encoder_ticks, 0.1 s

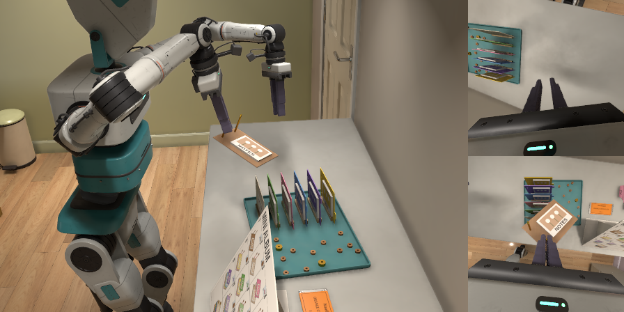R joints 133 39 -100 109 -63 88 -116, 415 -130 1167, 22 7 -97, 9 -99 -5, 4. L joints 105 48 -98 82 -72 85 -117, 542 253 1036, 6 -22 -97, -49 84 -22, 22. Torso joints 380. Base. Camera 592 -1345 1761, -12 87 -49, 99 10 -6
3565,2487,907,3289,1327,3044,730,4,3241,2593,937,2977,1226,3014,720,22,380,0,0,2048

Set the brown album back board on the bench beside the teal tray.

3521,2471,922,3322,1299,2976,682,0,3242,2593,937,2977,1226,3014,721,22,380,0,0,2048
